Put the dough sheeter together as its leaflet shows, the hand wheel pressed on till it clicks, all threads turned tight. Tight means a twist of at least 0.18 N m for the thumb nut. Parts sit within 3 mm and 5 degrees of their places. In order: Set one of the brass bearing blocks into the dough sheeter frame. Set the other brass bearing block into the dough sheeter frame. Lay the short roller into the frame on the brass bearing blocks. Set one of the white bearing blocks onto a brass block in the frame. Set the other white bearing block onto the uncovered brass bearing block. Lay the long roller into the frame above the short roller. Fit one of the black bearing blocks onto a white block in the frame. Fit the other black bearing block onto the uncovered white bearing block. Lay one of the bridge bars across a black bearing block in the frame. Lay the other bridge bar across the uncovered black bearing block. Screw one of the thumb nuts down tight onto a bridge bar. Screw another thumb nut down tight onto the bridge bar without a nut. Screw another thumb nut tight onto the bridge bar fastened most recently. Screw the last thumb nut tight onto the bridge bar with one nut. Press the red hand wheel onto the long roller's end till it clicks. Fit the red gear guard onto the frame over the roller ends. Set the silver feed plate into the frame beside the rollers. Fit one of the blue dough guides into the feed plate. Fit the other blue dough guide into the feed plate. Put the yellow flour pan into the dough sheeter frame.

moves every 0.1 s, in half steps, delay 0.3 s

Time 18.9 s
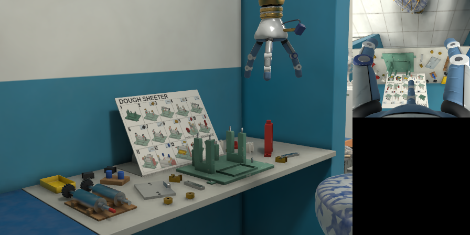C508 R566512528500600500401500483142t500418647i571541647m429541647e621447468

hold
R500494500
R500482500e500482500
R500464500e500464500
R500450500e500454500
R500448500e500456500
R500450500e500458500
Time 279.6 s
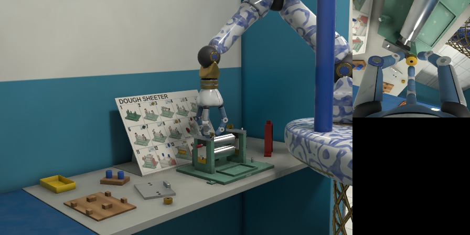C508 R527562580500600501581501441033t500475646i521512646m479513646e588452605

R500500500
R501500499500496500500
hold
R500500500t500502500i498499500m502499500
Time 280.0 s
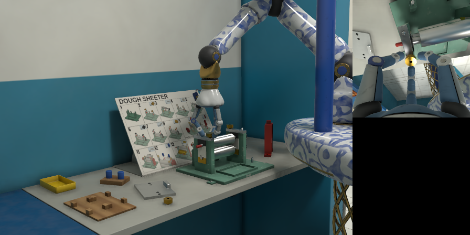C508 R527562580499600501600501502033t500475646i521512646m479513646e588454610

R500500500500502500500t500504500i496498500m503498500
R500500500500504500500t500504500m503498500
R500500500500506500500t500504500i496498500m504498500
R500500500500512500500t500504500i496498500m504498500
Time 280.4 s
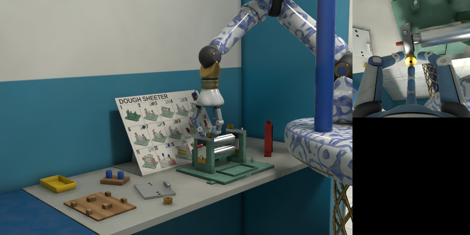C508 R528562580499600501600501502032t500476646i520512646m479512646e588454610

R500500500500542500500t500504500i496498500m504498500
R500500500499576501500t500501500i499499500m500499500
R499500499499594501500t500511494i485491491m514491492
R499500499500596500500t500522488i473484480m526483481
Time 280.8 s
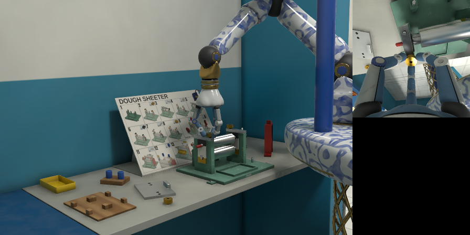C508 R528562580500600501599501488022t500481647i516510647m484510647e588454609

R499500501500596500500t500526484i467482474m531481475
R499498501499594501500t500527483i466482472m532481474
R499498501499584501500i465481471m532481474
R500498500500570500500m532481473
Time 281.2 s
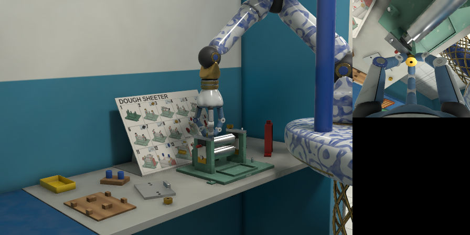C508 R527563580500600501576501435018t500483645i515508646m485509645e588451602

R500498500500562500500
R500498500499560501500
R500498500499560501500m532482474
R500498500500560500500
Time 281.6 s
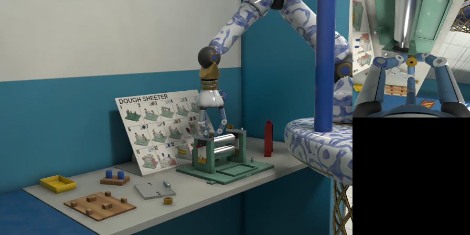C508 R527563580500600501528501404017t500483645i515509646m486508645e588449598

R500498500500562500500
R499498499500562500500
R499498501501560501500
R499498501500560503500m533484474
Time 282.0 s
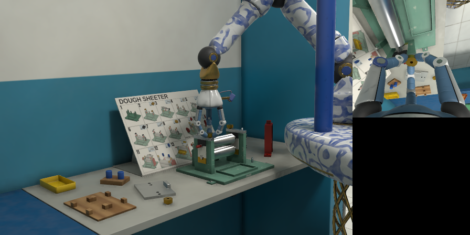C508 R527563580500600501485501401017t500483645i515508646m486507645e588448594

R499498501499562501500
R499498501499562501500
R499498499500560500500
R500498500500560500500
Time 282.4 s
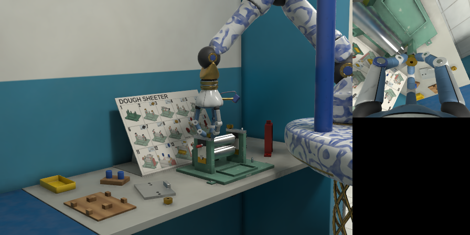C508 R527563580499600501444500417017t500483645i516508646m486508645e588447591

R499498501500560500500
R499498501501560501500
R499498501500562503500
R499498501500560503500i463482470
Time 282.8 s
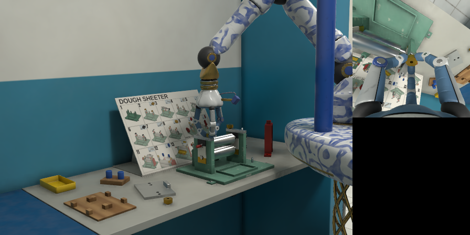C508 R527563580500600501414500449017t500483645i516508646m487508645e588446588

R499498501499560501500
R499498501500562500500
R499498501500562500500e500498475
R499498501500560500500
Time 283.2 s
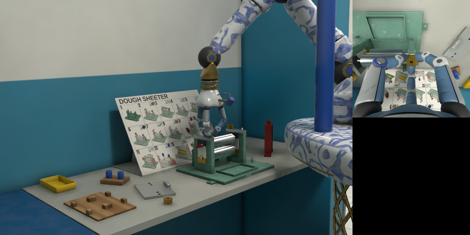C508 R527563581499600501400499490017t500483645i516508646m487508645e588446584

R499498501501560501500
R499498501501562501500
R499498501499562501500
R499498501499560501500t501526483i462485470m530481475
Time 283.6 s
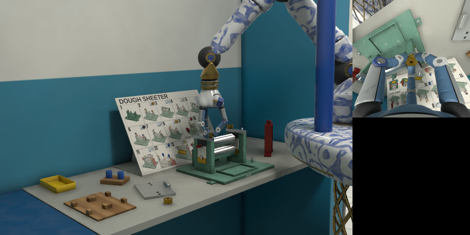C508 R528563580500600501406500533017t500483645i516507646m487509645e588446580

R497498500500562500500
R497498500501560501500
R496498501501546501500
R496498501501530501500t501527484i460487470m528480476
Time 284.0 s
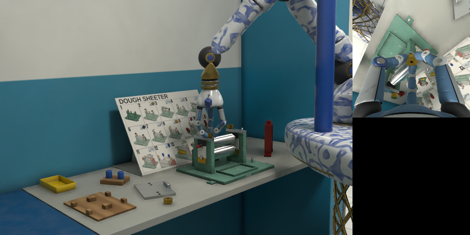C508 R528563581500600501429499570018t500483645i518506646m489510645e588445577

R497498503500522500500
R497498503500520500500t501527483i460488469m527477475
R499498504500520500500t501526483i461490470m528476473
R501498504500524500500t501526484
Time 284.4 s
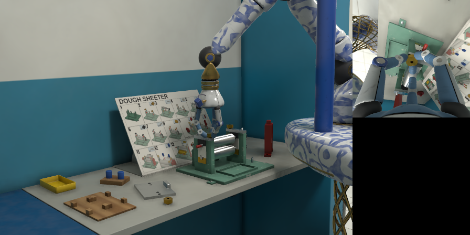C508 R528563580500600501452499588018t500483645i517505645m488511645e588445574

R501498504500536500500t501526484i461492471m528475473
R501498504499550501500t501526484m528473473
R501498504500560503500t501526484i460494471m526472473
R503498506501560501500t501526484i460497472m525470473
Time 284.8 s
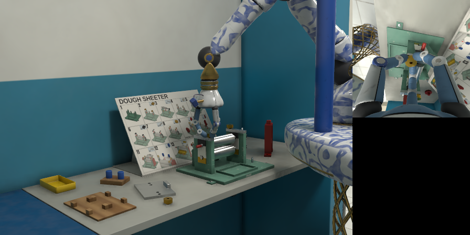C508 R527563580500600501468499595017t500484645i516503645m488513645e588446573

R503498506500546500500t501526484m524468474
R503498506500532500500t502526484i459499472m523467473
R501500501500496500500t502526484i459500472m523466473
Rt502526484
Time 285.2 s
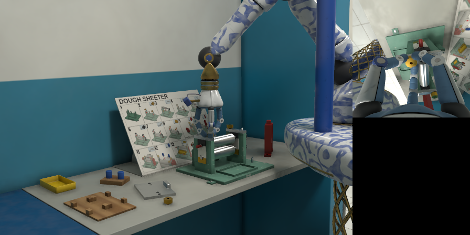C508 R527563580499600501510499600017t500484645i516501644m490515645e588446570

Rt502526484m527468472
Rt502525484
Rt502525484i464495473m531471471
R503498500500500500500t502525484
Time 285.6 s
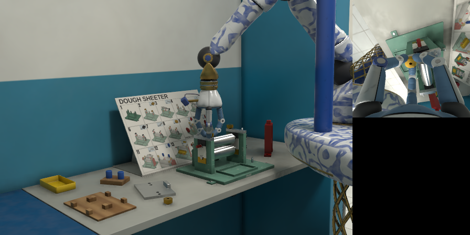C508 R526563580499600501508499600016t500484645i512505644m483511646e588446570

Rt501525484i465494474
Rt501525485m533473471
Rt501525484i468492475
R501498499
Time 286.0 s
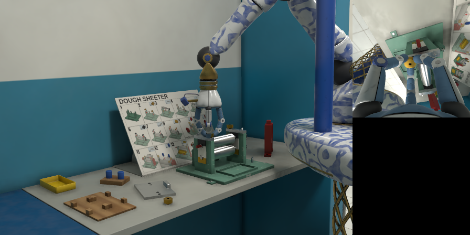C508 R526563580499600501508499600017t500484644i509508644m481508646e587446570

Rt501525484i469491476m535476470
R503498500
hold
R500500500500500500500t501525485i470491477m537477470
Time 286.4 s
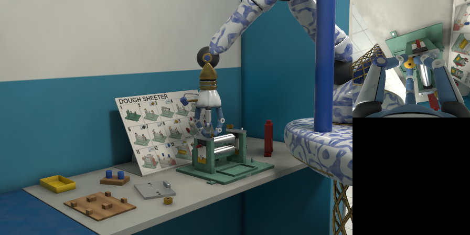C508 R526563580499600501508499600017t500484644i508509644m479507646e587446570

hold
hold
Rt500524485i471490478
Rm538478469
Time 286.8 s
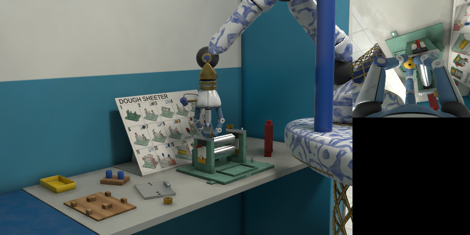C508 R526563580500600502507498600017t500485644i508510644m479507646e587447570

R503498500t500514493i483493490m523486487
R508498500t500501499i498499499m503498499
R511500500t500499500i500501500m499500500
Rt500499499i500501499m498500500
Rt500499500i499502499
Rt500499500i499502499m497501500
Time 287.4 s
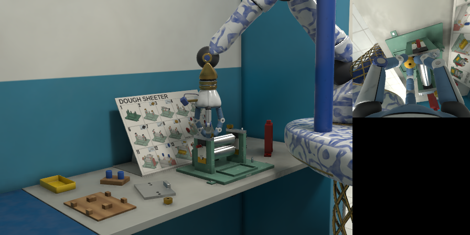C508 R526563580499600502507499600020t500482645i511509645m479509647e588446570

Rt500498500m498501500
Ri498502498
Rt500498499
Rt500500499i497501498
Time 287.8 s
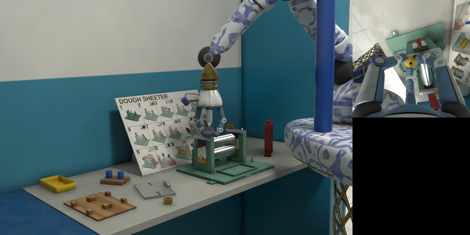C508 R527563580499600501508499600026t500480645i514512645m476509646e588446570

hold
Rt500501500i497499499
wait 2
R500464494500494500500t500497501i504499500m500502500
R496438482500482500500t500495502i507500501m501503500
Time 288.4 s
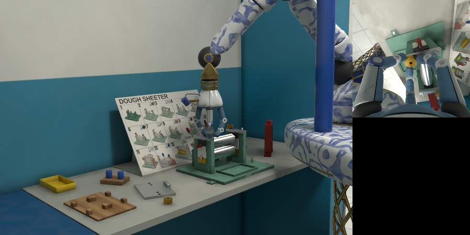C508 R527563580499600501508499600027t500479644i512514644m476509647e588446570

R479456453500450500500i509499502
R459502425499420499500m501502500
R446534410499402499500
R447544406499400499500i502500501
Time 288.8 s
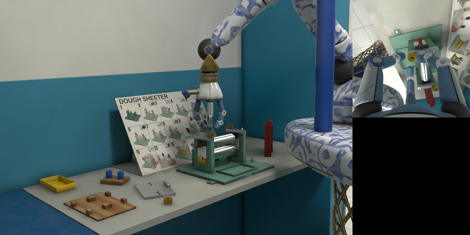C508 R524555574499600501483499599033t500475646i519513645m477512647e591443570

R447546406500400500500
R444546406499400501500
R444546406497398500500
R446546407497400500500
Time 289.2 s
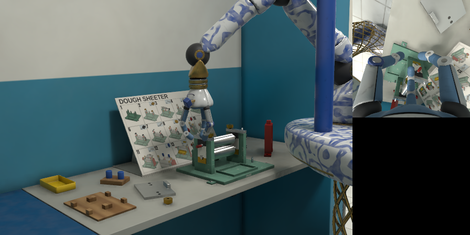C508 R515563557500600501429500570035t500475646i522513646m477513647e580453567

R447548406499400501500
R446548404499400501500
R446552407500402500500
R452558415500410500500
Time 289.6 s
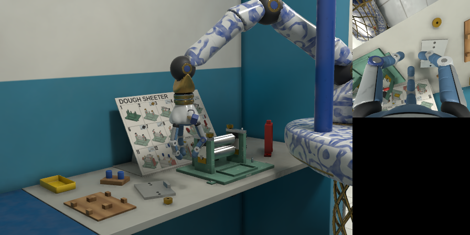C508 R503572538501600500400501506035t500475646i522513647m477513647e568469562

R467562442499436501500
R483560472499468504500
R494538492499490504500
hold
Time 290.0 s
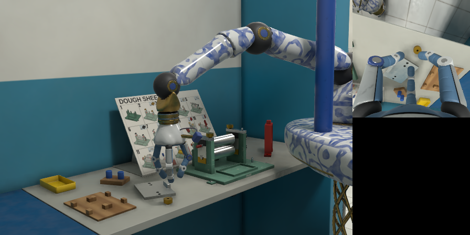C508 R494584521503600501415503447035t500475646i522513647m477513647e560491554

R500500500500500500500
hold
R500500500
hold
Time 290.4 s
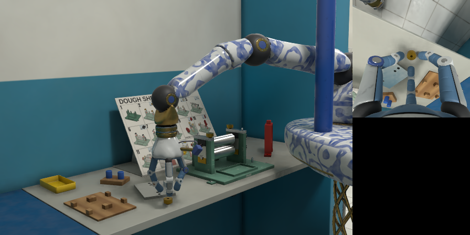C508 R493589520501600501418502443035t500475646i522513647m477513647e559495553

hold
R496516501
R490532501
R493538501
R497530500
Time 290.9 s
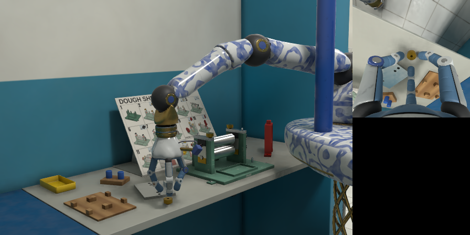C508 R493590520501600501418501443035t500475646i522513647m477513647e559496553

R500518500
hold
hold
hold
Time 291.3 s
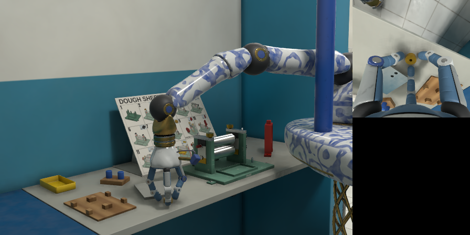C508 R492596520502600501418502443035t500475646i522513647m477513647e558502552

Rt500502500i498499500m503499500
Rt500508500i493496500m505498500
Rt500504500i496498500
Rt500504500i496497500m504498500
Rt500504500i496497500m504497500
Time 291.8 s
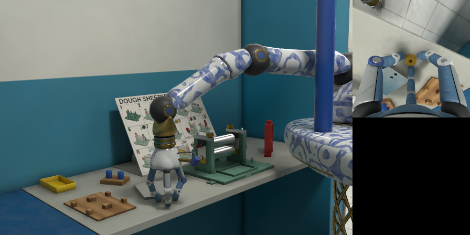C508 R492597520501600501418501443028t500479646i519511647m480511647e558502552

Rt500502500i498499500m502499500
Rt500508496i489493494m511494494
Rt500516491i479488486m520488487
Rt500518490i477486484m523487485
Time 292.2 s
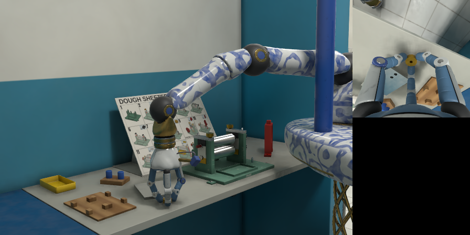C508 R492596520501600501418501443022t500481647i517510647m483510647e558502552

Rt500519490i477486484m522487485
Rt500519489i477485484m523486484
hold
Rt500520489
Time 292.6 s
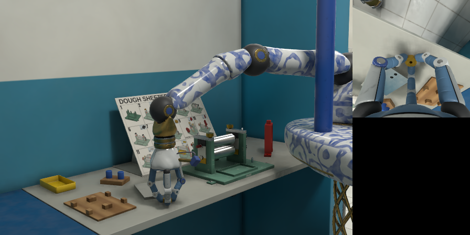C508 R492597520501600501418501443018t500482646i515509645m486509645e558502552

hold
R501492504500498500500m522485485
R509468520500484500500
R516442541500464500500
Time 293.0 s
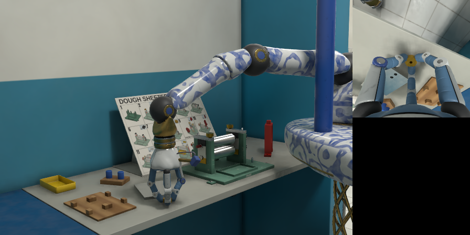C508 R492597520501600501418501443018t500483645i515509645m486509645e558502552

R529428576500434500500t500521488i475484482m524484483
R539426606500410500500
R544426620500398500500t500524486i472482479m527482480
R546428624500394500500t500526484i469481475m530481476
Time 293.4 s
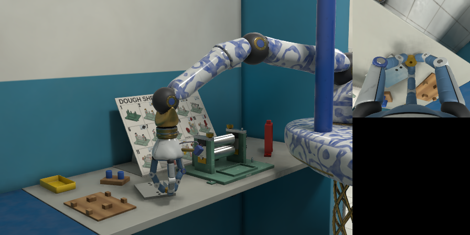C508 R495587528501600501435501424018t500483645i515509645m486509645e560488560

R546428624501394499500t500527482i468480473m531480474
R546428624501394499500
R547428623501394499500
R546428624501394499500
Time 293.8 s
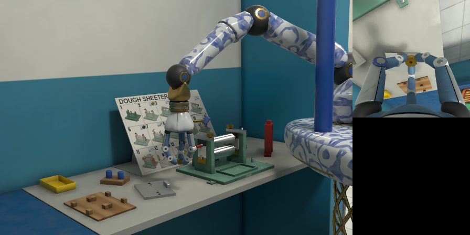C508 R504572553499600501503501400017t500483645i514509645m486509645e568468582

R546432624501396499500
R543442619501400499500
R533482586501426499500
R517524545501458499500t500527483i469479473m530479474
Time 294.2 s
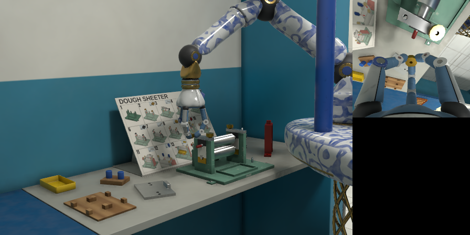C508 R513558578499600500570501429017t500483645i514509645m486509645e582457602

R506530517501482499500
R501512507
R501500501501500499500t500522487i474482480m524481481
Rt500519490i478484484m520483485
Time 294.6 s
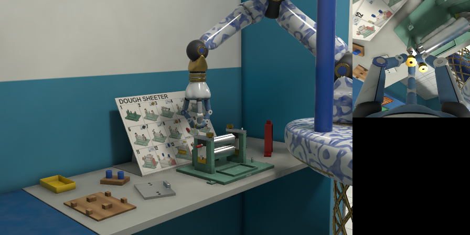C508 R518559591499600500591501459017t500483645i514509645m486509645e587457611

hold
Rm521484485
hold
hold
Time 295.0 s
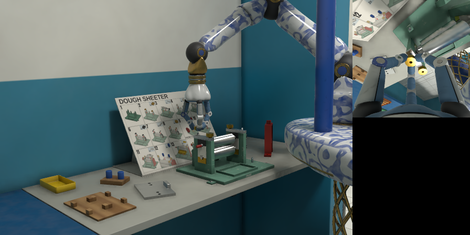C508 R518559591500600501591500459018t500482645i515508645m486508645e586457611

hold
R500500500
R501504501
R500506503
R501508501
R500510500
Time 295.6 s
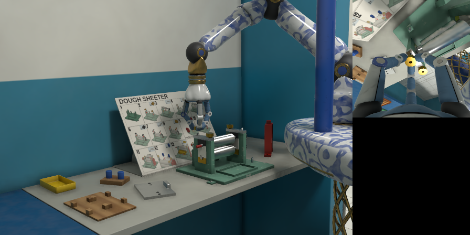C508 R518559591500600501591501459018t500482645i515508645m486508645e586457611

R500510500
R500510500
R500508500
R500506500t500521489i479484485m520485486
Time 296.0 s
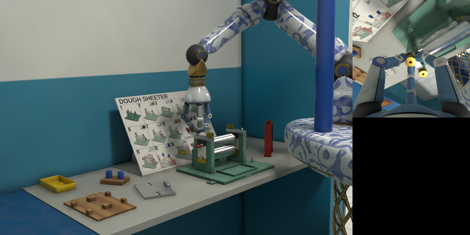C508 R518561591500600501591500459018t500482645i515508645m486508645e585458611

Rt500524486i475482481m524483482
R500500500t500527483i471480476m528480477
Rt500529481i469479474m530479475
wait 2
Rt500528482i470478474
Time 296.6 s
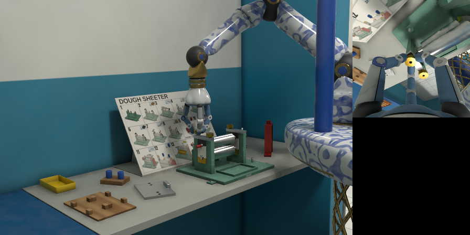C508 R518562591500600501591501459017t500482645i514508645m486508645e585458611

hold
R500500500500502500500t500527483i471479476m528480477
R500500500499534501500t500522488i478482483m522483484
R500500500499578501500t500521489i480483485m520484486
R499500501500608500500t500522488i478483484m521483485
R497500500500616500500t500525485i475482480m524482481
R497500500499616501500t500528483i471480477m527480478
R499500501499616501500t500529481i469479474m529479475
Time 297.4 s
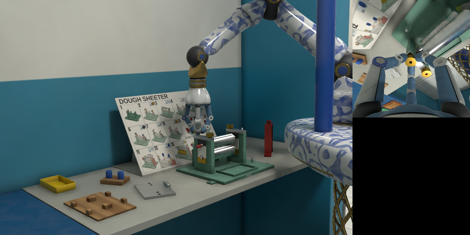C508 R518562591499600501571501430018t500482645i515508645m486508645e585456607

R499500501499618501500
R497500503499618501500
R499500501499618501500
R500500503499618501500
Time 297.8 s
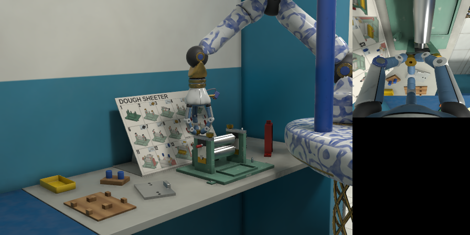C508 R518562591499600501496501400017t500482645i515508645m486508645e584453600

R500500503497616500500
R500500503499616501500
R500500503500616500500t500528482m528478476
R501500504500618500500
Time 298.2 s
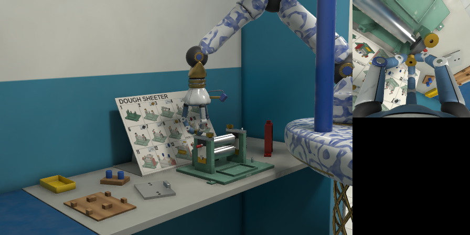C508 R518562591499600501422500437017t500483645i515508645m487509645e584451594

R501500504499616501500
R503500503499618501500
R503500503499618501500
R503500503499616501500i469480474m527477476
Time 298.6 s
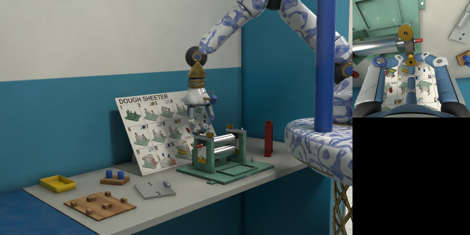C508 R518562591500600501401500516017t500482645i515508645m487509645e583451587

R503500500500618500500
R503500500500618500500
R503500500500616500500
R503500500500616503500e497502460
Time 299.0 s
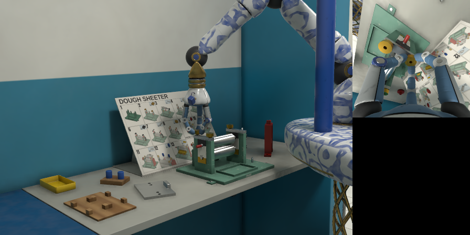C508 R518562591499600500446499584017t500482645i515507645m487508645e582450581

R503500500500616500500
R501500499500614500500
R501500499500584500500
R501500499501538501500
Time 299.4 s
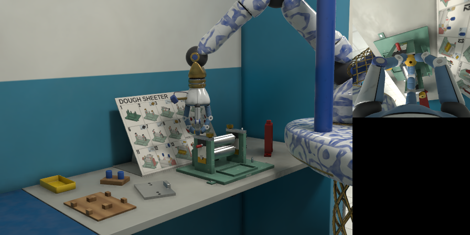C508 R518562591499600501526500596017t500482645i515507645m486508645e582451574

Ri470480476m526478478
R500500500500500500500t500523487i476484483m519481485
Rt500521488i479485485m516482487
Rt500520489i481486487m517487489
